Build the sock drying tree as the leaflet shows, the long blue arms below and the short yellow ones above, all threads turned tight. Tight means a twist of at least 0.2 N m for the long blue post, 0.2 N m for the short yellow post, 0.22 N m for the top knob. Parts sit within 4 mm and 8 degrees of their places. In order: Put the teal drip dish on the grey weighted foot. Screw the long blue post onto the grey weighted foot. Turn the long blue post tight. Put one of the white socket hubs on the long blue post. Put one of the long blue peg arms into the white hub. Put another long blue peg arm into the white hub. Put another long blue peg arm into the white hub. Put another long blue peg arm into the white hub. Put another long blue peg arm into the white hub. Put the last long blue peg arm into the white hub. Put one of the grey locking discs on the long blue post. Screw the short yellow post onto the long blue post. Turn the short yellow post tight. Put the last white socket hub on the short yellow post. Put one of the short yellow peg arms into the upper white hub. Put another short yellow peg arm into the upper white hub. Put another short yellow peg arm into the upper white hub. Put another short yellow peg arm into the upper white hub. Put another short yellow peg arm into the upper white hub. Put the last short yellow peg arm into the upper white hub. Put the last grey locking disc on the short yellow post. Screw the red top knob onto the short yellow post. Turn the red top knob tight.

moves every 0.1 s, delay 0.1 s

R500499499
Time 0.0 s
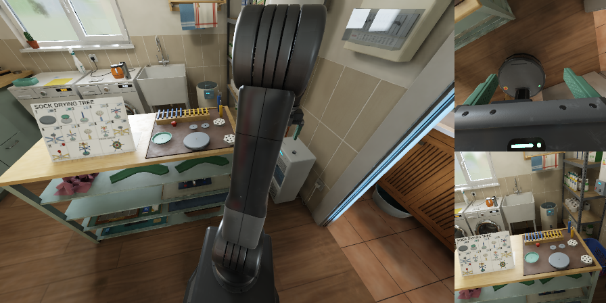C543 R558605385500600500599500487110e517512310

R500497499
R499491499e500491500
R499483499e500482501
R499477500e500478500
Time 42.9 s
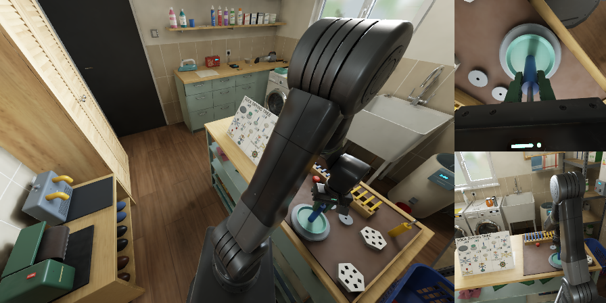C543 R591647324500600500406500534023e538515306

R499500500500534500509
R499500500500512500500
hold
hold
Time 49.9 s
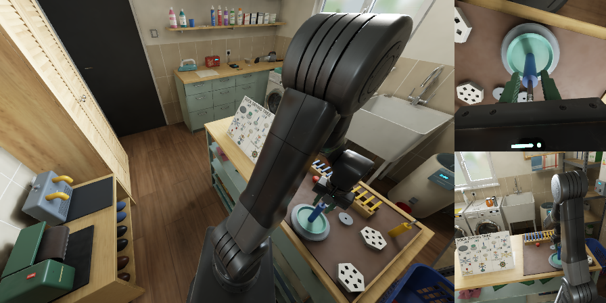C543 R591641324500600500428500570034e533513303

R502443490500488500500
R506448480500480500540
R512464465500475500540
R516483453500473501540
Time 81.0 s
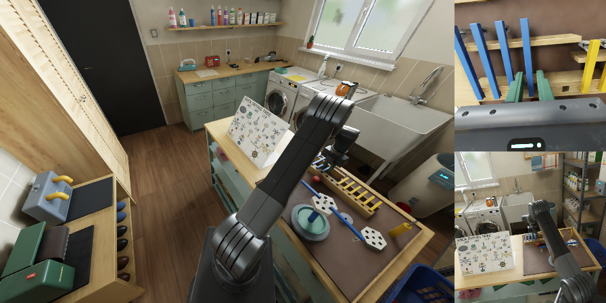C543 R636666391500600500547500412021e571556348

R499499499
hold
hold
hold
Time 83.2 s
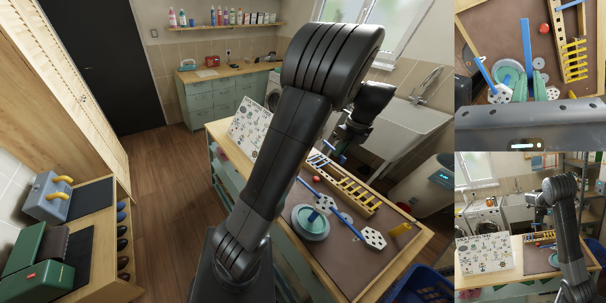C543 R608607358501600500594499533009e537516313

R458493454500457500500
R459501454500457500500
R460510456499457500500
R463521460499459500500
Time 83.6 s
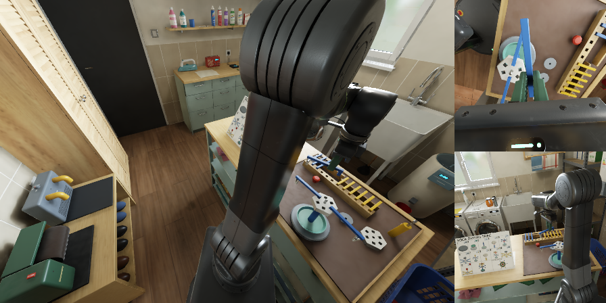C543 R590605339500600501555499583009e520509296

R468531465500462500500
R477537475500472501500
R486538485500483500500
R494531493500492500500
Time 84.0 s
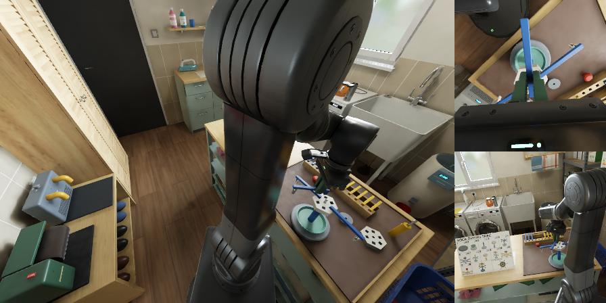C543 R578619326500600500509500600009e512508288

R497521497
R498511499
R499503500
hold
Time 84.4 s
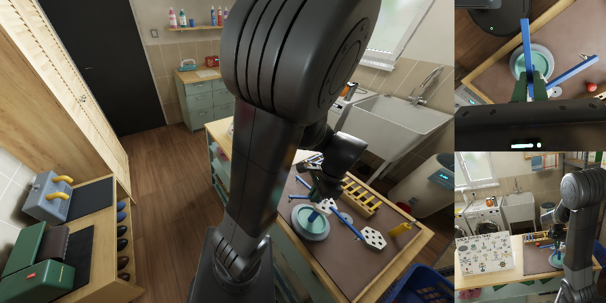C543 R577627324500600501505499600009e515509290

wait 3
R500500501
hold
R500500501
hold
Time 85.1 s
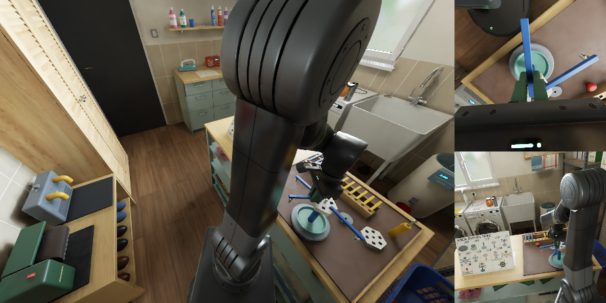C543 R577627325500600501505499600009e515509291

hold
R499501500
hold
R499502500
R500504500
R500506500
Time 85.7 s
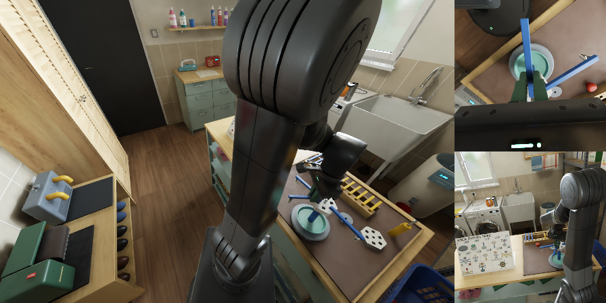C543 R577628325500600501505499600009e516509291

R499507500499499500500
R499507500
R500508500
R500508499501499500500
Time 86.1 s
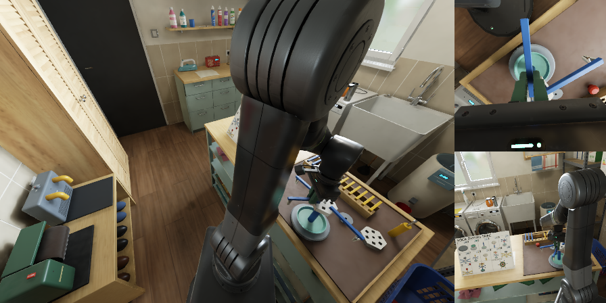C543 R577631325500600500504500600009e518509293

R500506499
R500503500
R500501500
hold
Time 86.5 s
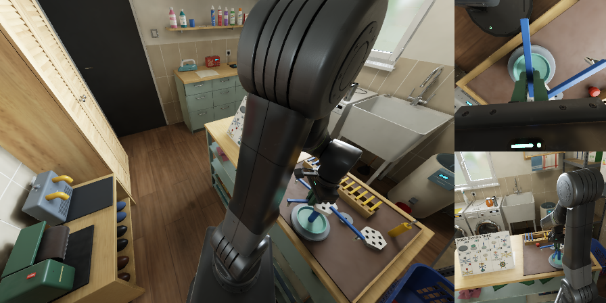C543 R577634324500600500503500600009e519509294

hold
R499500500500500500512
hold
hold
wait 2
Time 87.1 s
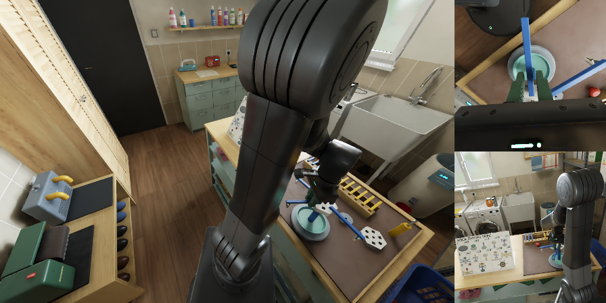C543 R577634324500600501503500600021e519509294

hold
R500492501
R502480502500501499500
R509475512500509499500
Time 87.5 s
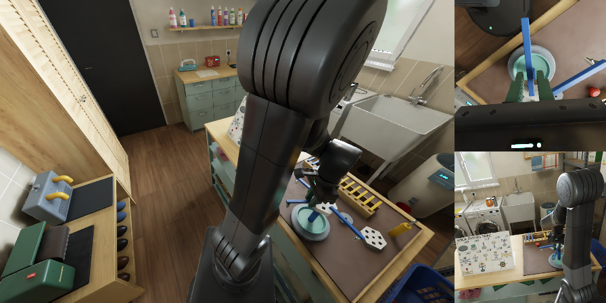C543 R577633324499600500503500600021e519509294

R520481528500522500500
R528492539500532501500
R530502540500538501500
R529509538500541500500
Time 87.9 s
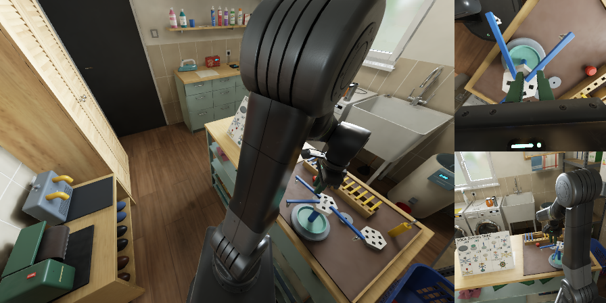C543 R585625335500600500532500595021e522510297

R528512537500542500500
R527514537500542500500
R526515537500542499500
R526516536500542499500
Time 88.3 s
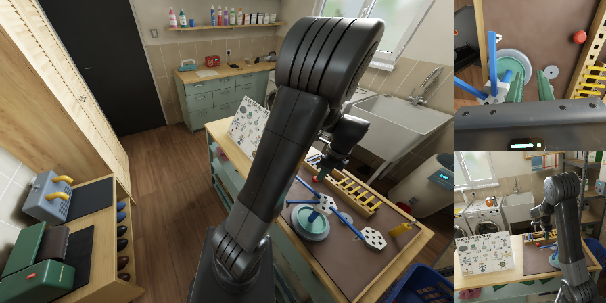C543 R598630351499600500582501558021e535515312

R526517535500542500500
R526518535501542500500
R526519535501542499500
R525519534500542499500
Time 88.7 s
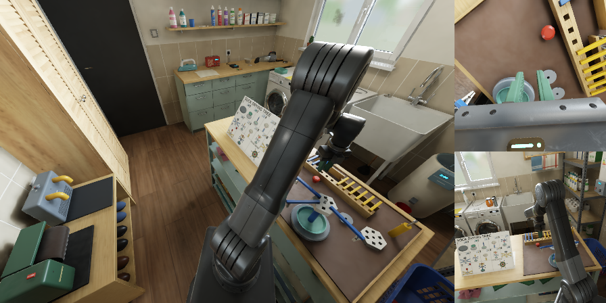C543 R610638367499600500600501498021e547524325

R525520534500541499500
R525521534501541499500
R525522534501542500500
R524522532501536500500
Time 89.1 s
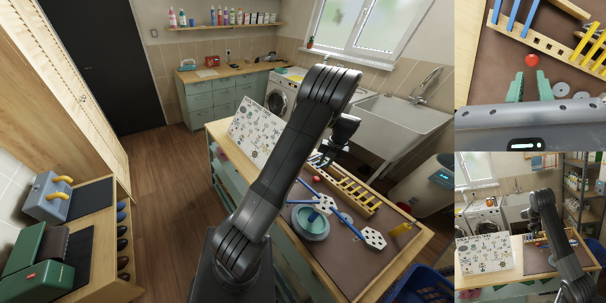C543 R621647382500600500579500439021e558537338

R522522529500526499500
R517519523500516499500
R511515516
R505510508501502500500
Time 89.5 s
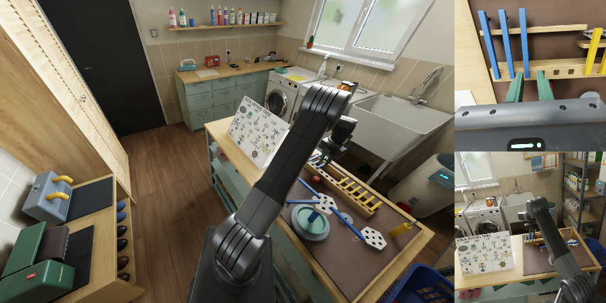C543 R631657395500600499548499412021e566551348

R501504503
hold
hold
hold
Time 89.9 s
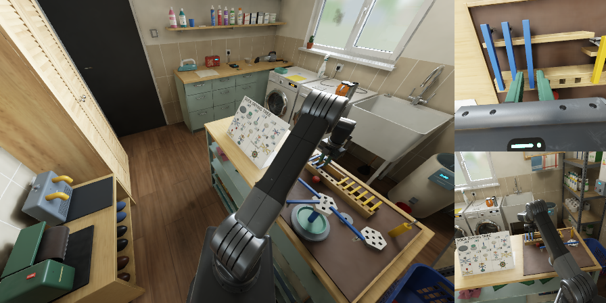C543 R633660398500600500546500411021e567555350

hold
hold
R498498498
hold
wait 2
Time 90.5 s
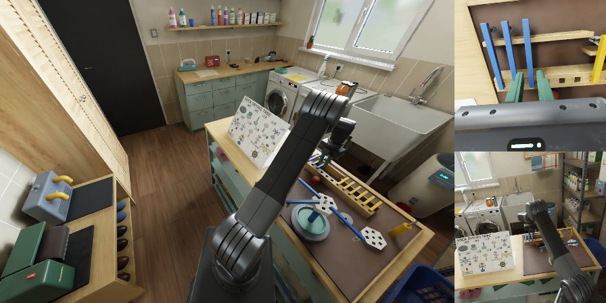C543 R632659397500600500546500411021e567554350

R499505499
R499512499
R499513499
R499511499
R499507499
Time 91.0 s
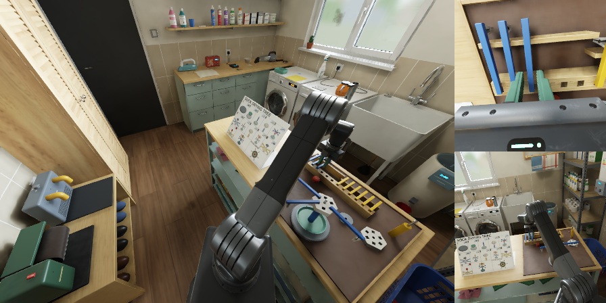C543 R632664397500600500546500411021e568556351

R499504499
R499501500
R499500500
R499499499500499499479
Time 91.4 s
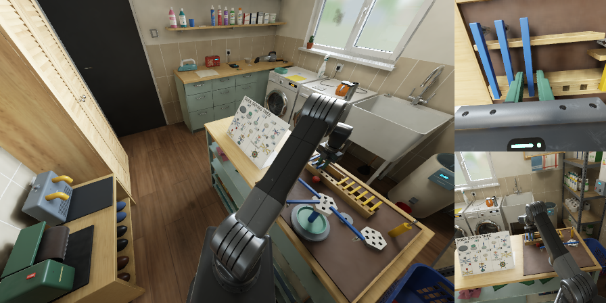C543 R632666397500600500546500411021e569558351

R499499499
hold
hold
hold
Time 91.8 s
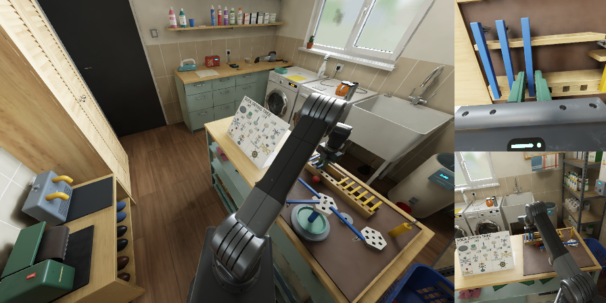C543 R632666397500600500547500412010e569557352

hold
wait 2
R499485499
R499469498
R496455492501501500500
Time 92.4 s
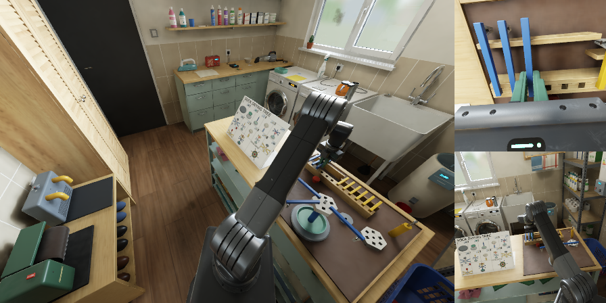C543 R632662397500600500547500412009e568556351

R493451483500502500500
R487456468500506500500
R482466454500509501500
R480472447500511501500
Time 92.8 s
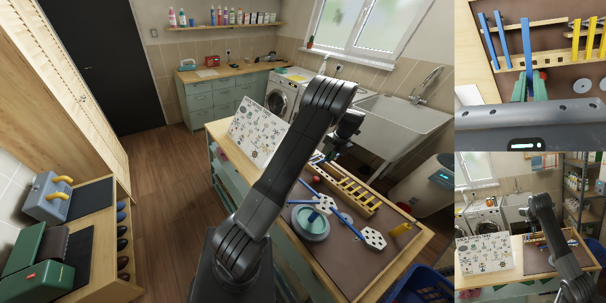C543 R629643387501600501541500409009e562543342

R479475446499512500500
R479477446499513500500
R478479445499513500500
R478480444500513500500
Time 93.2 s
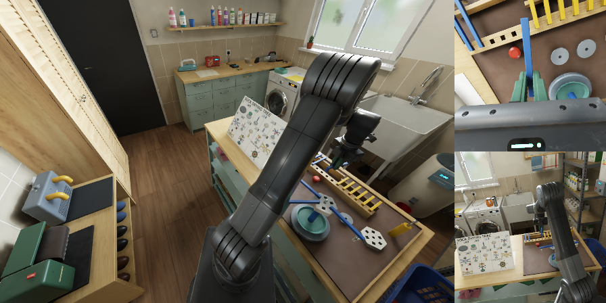C543 R620633364500600501524500403009e553527326

R478481444500512501500
R478483443499512501500
R479487444499512500500
R481493449499510500500
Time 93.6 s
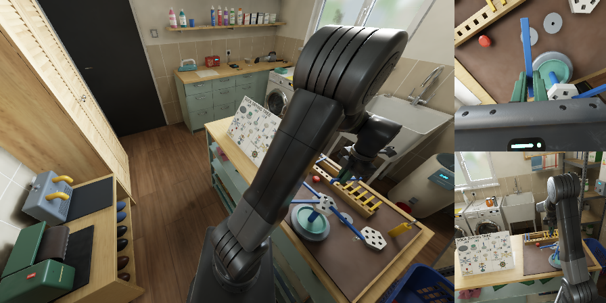C543 R611625340500600501506501400009e541517310

R483498457499507500500
R488505471
R493510484
R497508493500501500500
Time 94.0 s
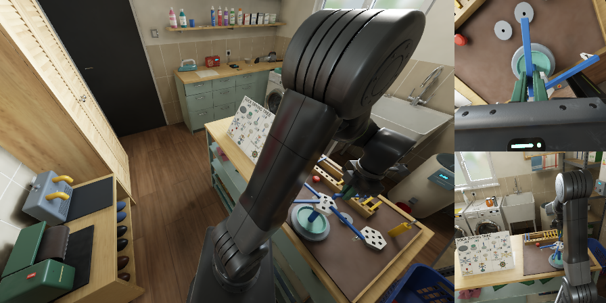C543 R605626324500600500497500400009e534513301

hold
R499499500500500500500
hold
hold
R499500500
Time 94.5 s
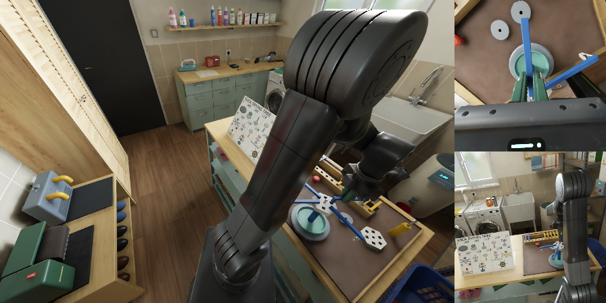C543 R605627323500600500497500400009e534513300

R499501499
R499502499
R499503500
R499505500
R498507500
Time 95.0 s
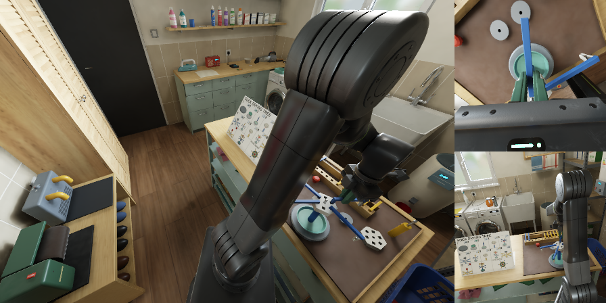C543 R605628323500600500497500400009e535513301

R498508500
R499508500
R499507500
R499506500
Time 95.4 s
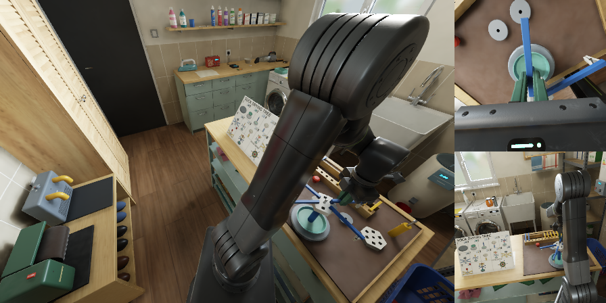C543 R605632323500600500497500400009e537514302

R499503500
hold
hold
R499499500500500500512
hold
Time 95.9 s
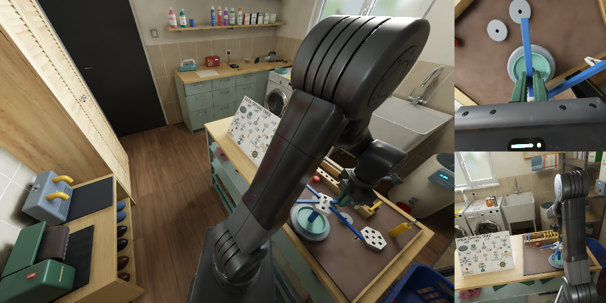C543 R605634323500600500497500400009e538514302

hold
hold
R499497500
R499486502
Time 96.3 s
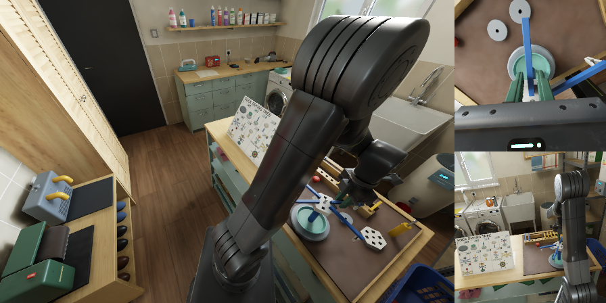C543 R605634323500600500497500400021e538514302

R501475507500499500500
R506477525500496500500
R512488545500493500500
R516502555500491500500
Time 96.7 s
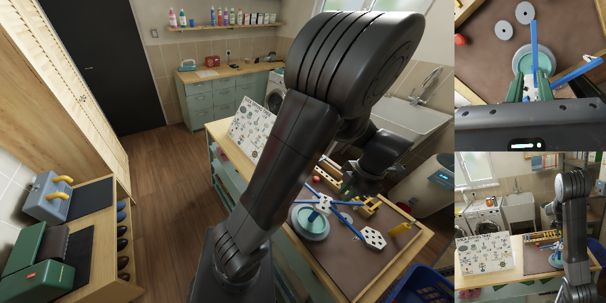C543 R606626328500600500500500400021e536513302

R516511557500490500500
R516517556500489500500
R515521555501489500500
R515523553501489500500
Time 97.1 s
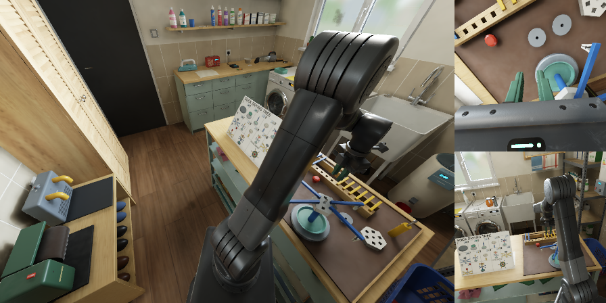C543 R613629352500600499514499401021e545520316

R515524553501489499500
R515526552501489499500
R514527552501489500500
R515528551501489500500
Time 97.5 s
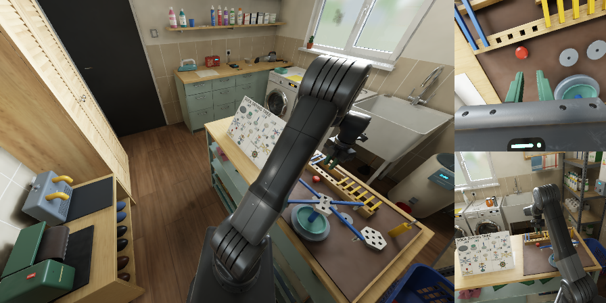C543 R620640376500600500531500405021e555532332

R514529548500489499500
R512528542500492499500
R510525535501495500500
R507520524501497500500
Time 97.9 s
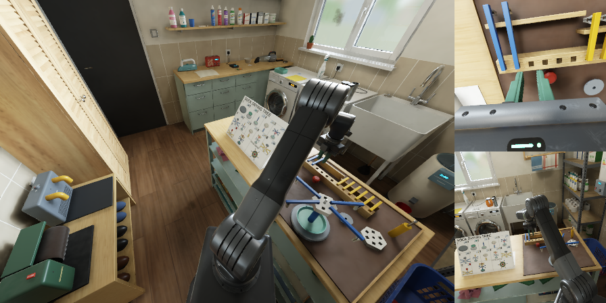C543 R626652397500600499544499410021e562548348

R504515514
R501507506
hold
hold
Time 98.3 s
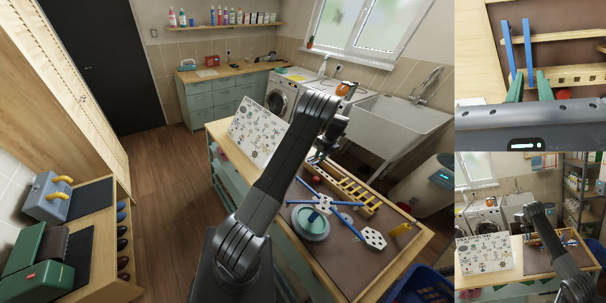C543 R629659404500600499547500412021e565556353

hold
R499506499
R499512499
R499513499
